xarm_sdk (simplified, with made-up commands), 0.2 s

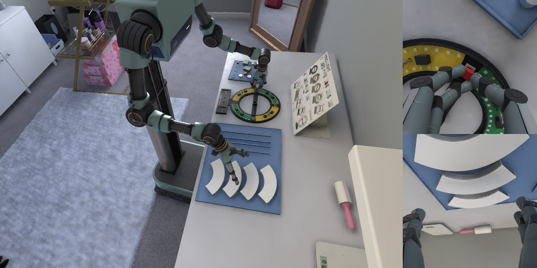R 470 -290 137, 55 0 -83, 0 100 0, 126, tips 0 -75 146, 12 74 147, -12 74 147. L 415 385 33, -7 0 -100, 81 59 -6, 0, tips 0 9 144, 12 -14 147, -12 -1 144. Base. Camera 584 -891 1121, -28 58 -77, 94 34 -8
right.set_servo_cartesian([470.3, -290.1, 136.7, -179.9, 33.5, -179.9])
right.set_gripper_position(850)
right.move_thumb(0.0, -74.9, 145.6)
right.move_index(11.5, 73.7, 146.7)
right.move_middle(-11.5, 73.7, 146.7)
left.set_servo_cartesian([414.6, 385.1, 33.0, -176.5, -2.3, 126.0])
left.set_gripper_position(0)
left.move_thumb(0.0, 8.7, 144.2)
left.move_index(11.5, -14.0, 146.7)
left.move_middle(-11.5, -1.0, 144.2)
base.move(0.0, 0.0, 0.0)

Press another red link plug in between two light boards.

right.set_servo_cartesian([470.4, -290.2, 136.6, -179.9, 33.5, -179.9])
right.move_index(11.5, 73.6, 146.8)
right.move_middle(-11.5, 73.6, 146.8)
left.set_servo_cartesian([414.3, 385.4, 27.7, -176.5, -1.8, 126.2])
left.move_thumb(0.0, -1.2, 139.0)
left.move_index(11.5, 3.9, 138.8)
left.move_middle(-11.5, 0.2, 143.7)
base.move(0.0, 0.1, 0.0)
